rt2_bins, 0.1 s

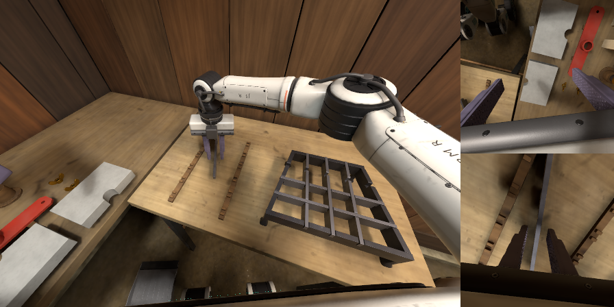R 539 22 24, 0 0 -100, -5 -100 0, 36. L 300 390 277, 0 0 -100, 0 100 0, 128. Base. Head -4 48. Camera 149 -5 465, 67 -5 -74, -7 -100 0

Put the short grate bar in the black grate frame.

0 128 128 128 128 128 128 184 128 128 128 128 128 128 0 128 128 128 128 128
